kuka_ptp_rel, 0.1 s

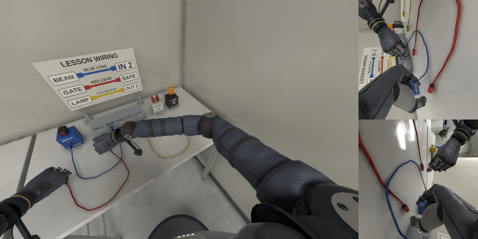R joints 71 0 -92 74 72 -25 -61, 543 241 43, 64 37 -67, -49 87 0, 17, tips 15 25 124, 15 69 126, 7 43 74, -10 41 66, -21 39 59. L joints 97 103 -131 132 1 -24 14, 425 400 44, 60 44 -67, -59 81 0, 16, tips 15 -25 124, 15 -69 126, 6 -44 74, -10 -41 66, -21 -39 60. Torso joints 688. Base. Camera 128 -21 552, 68 -19 -71, -26 -96 0

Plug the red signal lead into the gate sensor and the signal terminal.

R: PTP_REL {A1 -0.86, A2 -0.19, A3 -0.45, A4 -0.95, A5 0.36, A6 0.87, A7 -1.14}
R: GRIP(16.8)
L: PTP_REL {A1 0.58, A2 -1.24, A3 -2.63, A4 -1.09, A5 -5.23, A6 -0.12, A7 4.93}
L: GRIP(16.9)
SET_torso({t1 2.0})
